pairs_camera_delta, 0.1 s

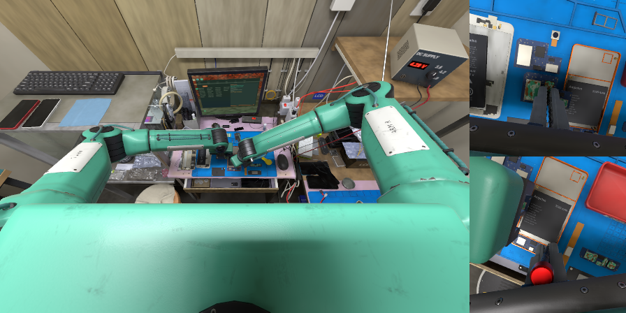R 23 33 799, -15 29 95, 84 -47 27, 6. L -65 -8 840, 0 31 95, 100 0 0, 4. Base. Head 0 60. Camera 765, 0 -50 -87

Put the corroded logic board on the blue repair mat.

R: position x=+0 y=+0 z=+1 rotation rx=-0.1 ry=-0.1 rz=+0.0 grip=-6 | L: position x=-19 y=+18 z=-1 rotation rx=-0.2 ry=-0.1 rz=+0.1 grip=+5 | base forward=+0 left=+0 turn_left=+0.0
